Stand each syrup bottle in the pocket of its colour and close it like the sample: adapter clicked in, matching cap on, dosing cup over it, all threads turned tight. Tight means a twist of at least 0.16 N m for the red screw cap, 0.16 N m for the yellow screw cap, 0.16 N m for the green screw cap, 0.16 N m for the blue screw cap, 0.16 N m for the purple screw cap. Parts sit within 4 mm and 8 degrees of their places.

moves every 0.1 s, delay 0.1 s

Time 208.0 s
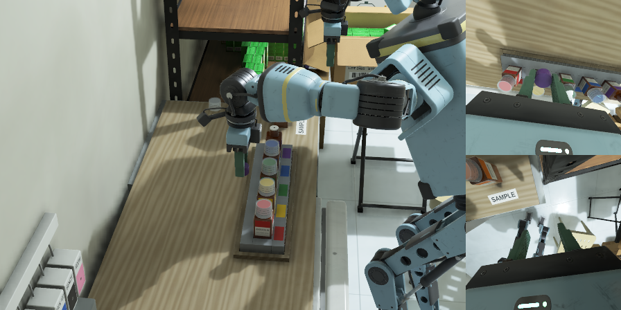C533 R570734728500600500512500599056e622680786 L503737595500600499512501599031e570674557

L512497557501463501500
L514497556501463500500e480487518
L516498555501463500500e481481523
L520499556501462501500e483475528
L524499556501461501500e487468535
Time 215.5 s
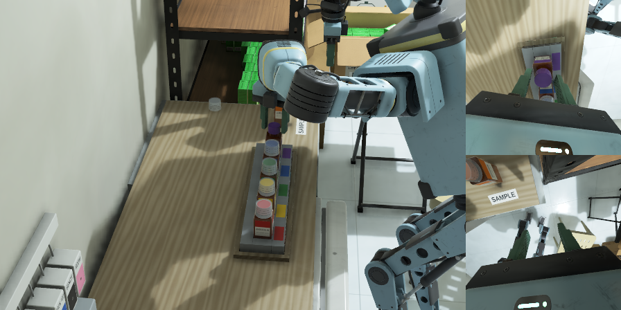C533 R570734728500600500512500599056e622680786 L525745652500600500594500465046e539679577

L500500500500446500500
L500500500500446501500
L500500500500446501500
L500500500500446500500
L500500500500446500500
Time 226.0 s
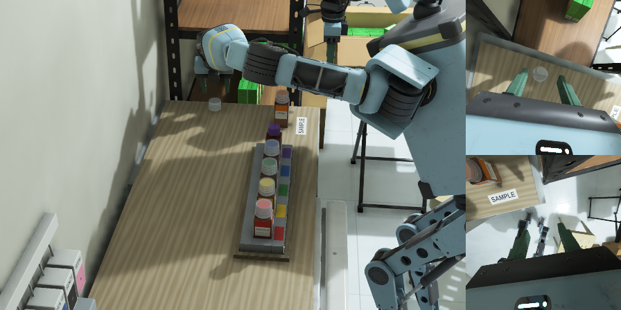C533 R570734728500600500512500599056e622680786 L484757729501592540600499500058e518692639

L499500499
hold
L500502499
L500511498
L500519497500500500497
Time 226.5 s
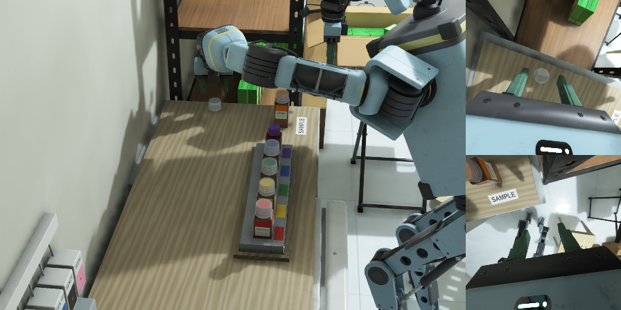C533 R570734728500600500512500599056e622680786 L484757729499591541600500501058e518693639

L501523497
L500522498500500500492
L500515499
L500507500
hold
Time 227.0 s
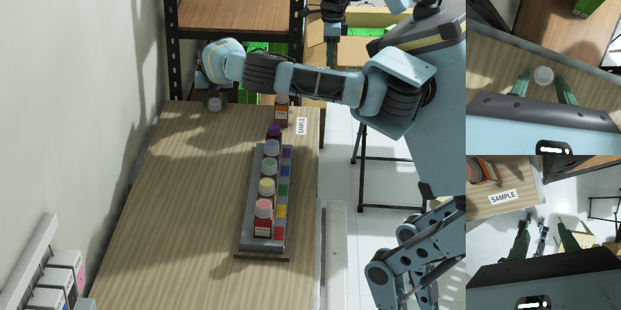C533 R570734728500600500512500599056e622680786 L484768728499591541600500501049e517698639

L500501500
L500501500500500500486
hold
hold
hold
L500501500500500500497
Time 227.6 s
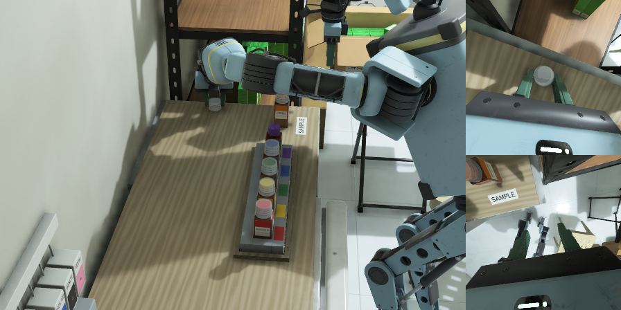C533 R570734728500600500512500599056e622680786 L484768728499591541600500501037e517698639

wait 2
L501489499
L503475494
L511463482
L519461468
L524464458
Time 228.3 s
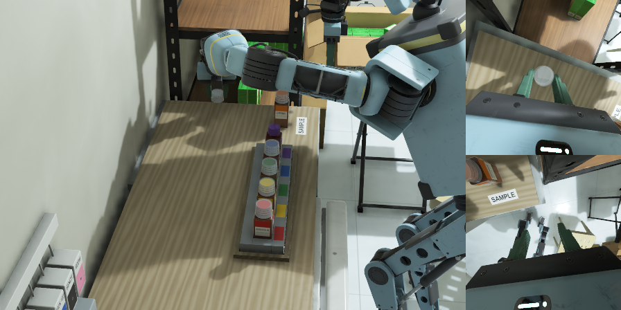C533 R570734728500600500512500599056e622680786 L488754720499591541600500501037e518689628

L528470453
L530476450
L531479449
L531482448
L531484448e521515444
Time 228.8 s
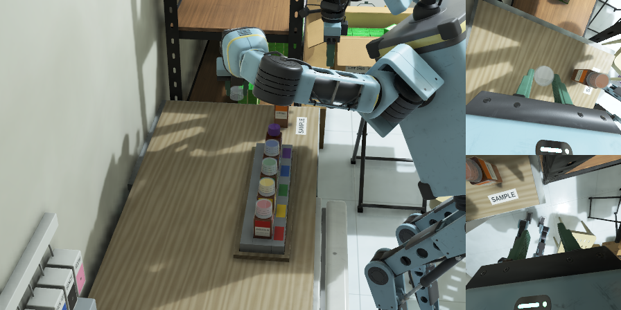C533 R570734728500600500512500599056e622680786 L502741695499591541600501501037e523684602

L531486448
L531487447
L532489447
L531491450
L524494459
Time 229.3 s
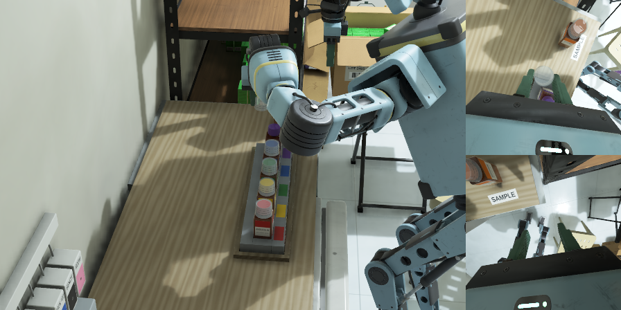C533 R570734728500600500512500599056e622680786 L519734666499591541600501501037e537697573

L517497471
L509499485
hold
hold
hold
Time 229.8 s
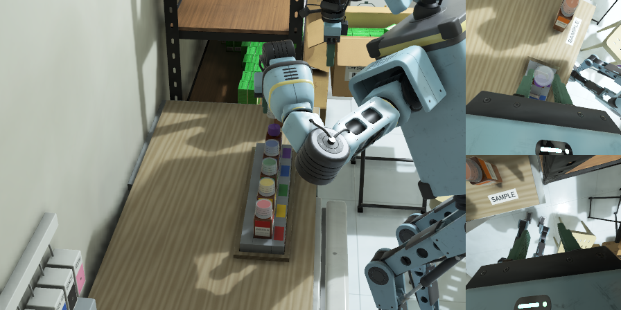C533 R570734728500600500512500599056e622680786 L525733655499591541600500501037e545709563

L500502495
L500504491500499500500
L501506490
L501509491
L500511495
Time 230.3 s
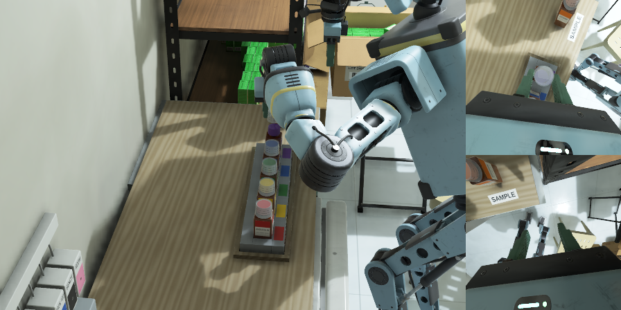C533 R570734728500600500512500599056e622680786 L525735652499591541600500502037e547713562

L500511498
L500511499
L500511499
L500509500
L500508500
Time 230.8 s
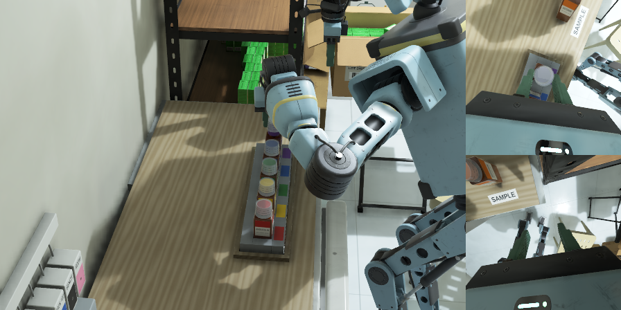C533 R570734728500600500512500599056e622680786 L525741651499591541600500502037e550717560

L500508500
L500508500
L500507500
L500505500
hold
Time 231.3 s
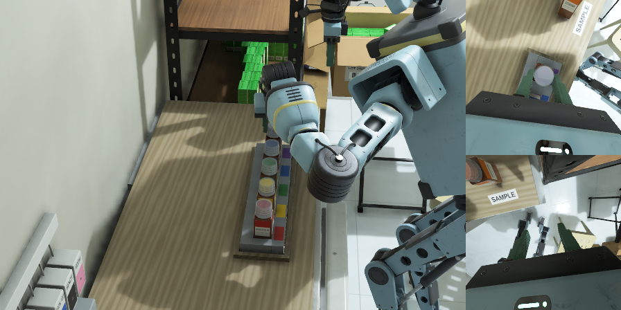C533 R570734728500600500512500599056e622680786 L525746651499591541600500502037e551719560

L500501500
hold
hold
L500500500500500500515
hold
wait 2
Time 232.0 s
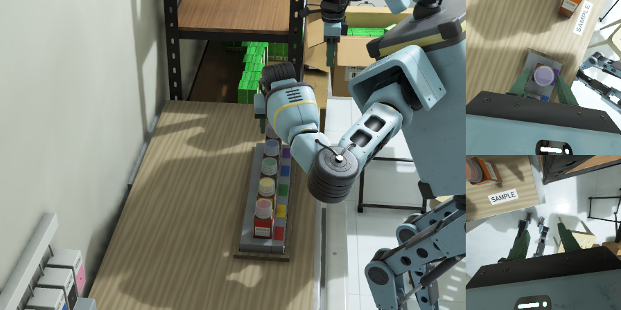C533 R570734728500600500512500599056e622680786 L525746651499591541600500502052e551719560

L500493500499500500500
L500481499498500500500
L509469495490500499525
L524461489477500499500
L532465486472500499527
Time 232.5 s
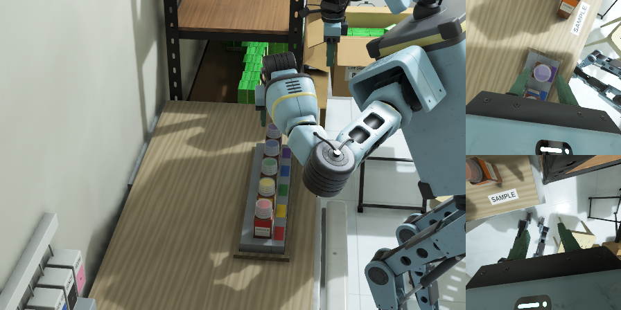C533 R570734728500600500512500599056e622680786 L527738649499594534600500502053e548713562

L531477486476500499500
L522489489485500499500
L510496494493500500500
hold
hold
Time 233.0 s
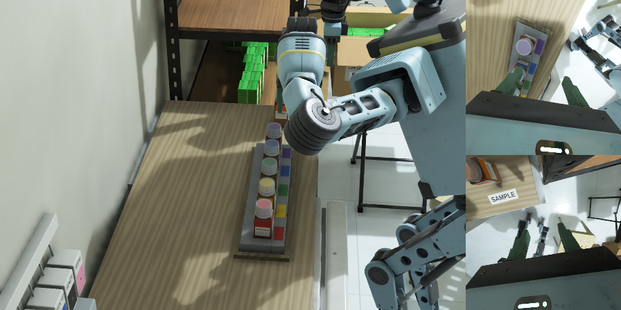C533 R570734728500600500512500599056e622680786 L539727643499600500600501502080e540694570

hold
hold
hold
hold
hold
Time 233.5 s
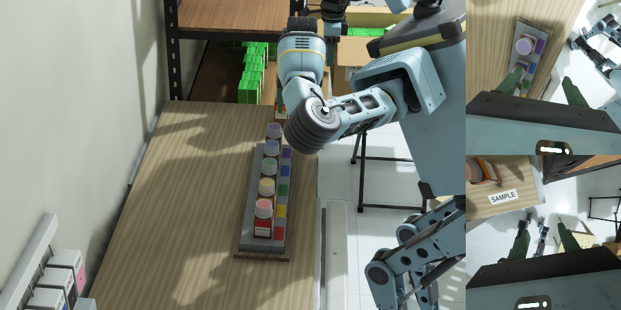C533 R570734728500600500512500599056e622680786 L539727644500600500600501502080e540694570

hold
hold
hold
hold
hold
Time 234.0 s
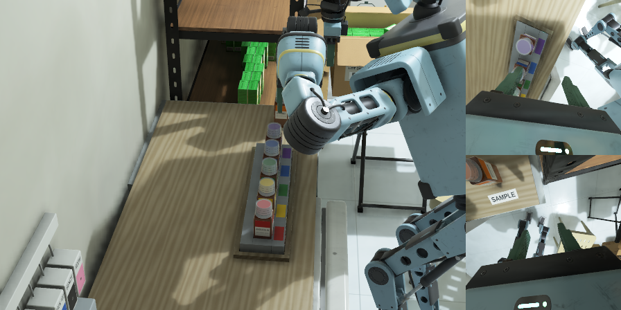C533 R570734728500600500512500599056e622680786 L539727644500600500600500502080e540694570

done
